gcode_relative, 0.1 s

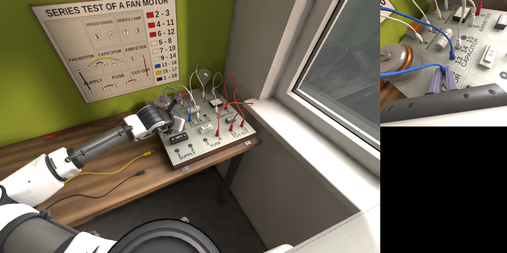R 717 -159 60, 49 -50 -71, -72 -70 0, 11. Base. Camera 244 -28 566, 63 -24 -74, -35 -94 0

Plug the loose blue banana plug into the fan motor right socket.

G91 G1 X0.0 Y0.0 Z0.0 A0.0 B0.0 C0.0 S24.1
